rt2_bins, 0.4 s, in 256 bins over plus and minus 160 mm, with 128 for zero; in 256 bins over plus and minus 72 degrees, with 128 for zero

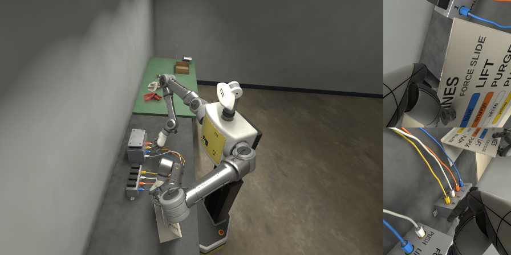R 369 -354 1023, 54 -46 -70, 41 87 -26, 42, tips 12 11 131, 16 91 132, 7 47 80, -11 44 71. L 456 96 1037, -15 69 -71, -87 26 43, 1, tips 17 -40 133, 25 -58 136, 5 -57 134, -11 -55 131. Base. Camera 642 624 2108, -39 -65 -65, -90 43 10

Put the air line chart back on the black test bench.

0 128 128 128 128 128 128 152 128 128 128 128 128 128 128 128 128 128 128 128 128 128 128 128 128 128 202 126 137 129 128 119 128 129 119 129 128 116 128 128 128 128
